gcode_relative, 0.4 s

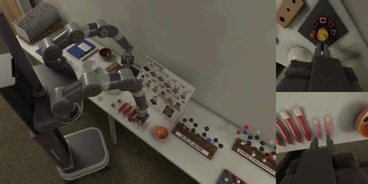R 467 -213 49, 0 0 -100, 48 -87 0, 30. L 541 248 88, -1 0 -100, 90 -43 -1, 11. Base. Camera 162 -811 1275, 25 55 -80, 93 -37 4

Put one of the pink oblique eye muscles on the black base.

T1 G91 G1 X2.7 Y14.7 Z-24.5 A-0.3 B-0.2 C0.5 S30.0
T2 G91 G1 X1.8 Y-1.3 Z-10.9 A0.0 B0.0 C0.0 S7.3
